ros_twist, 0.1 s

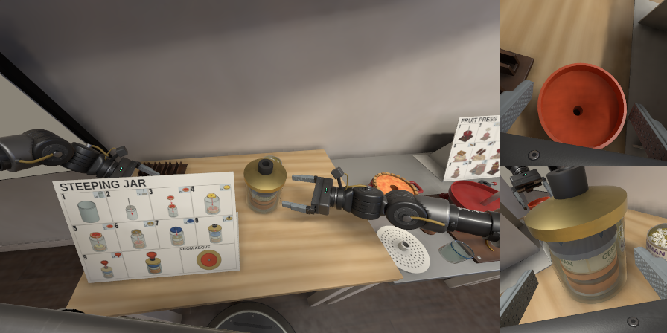R 494 -96 112, 31 91 -26, 95 -33 -1, 110. L 492 402 78, 12 -68 -72, -98 -19 1, 110. Base. Head 5 45. Camera 131 8 578, 70 6 -71, 9 -100 0

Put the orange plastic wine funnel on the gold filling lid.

right_twist: {linear: {x: 0.000, y: 0.000, z: 0.000}, angular: {x: 0.00, y: 0.00, z: 0.00}}
right_gripper: {position: 0.110}
left_twist: {linear: {x: 0.004, y: -0.012, z: -0.024}, angular: {x: 0.00, y: 0.00, z: 0.00}}
left_gripper: {position: 0.110}
cmd_vel: {linear: {x: 0.000, y: 0.000}, angular: {z: 0.00}}
head: {pan: 0.00, tilt: 0.00}
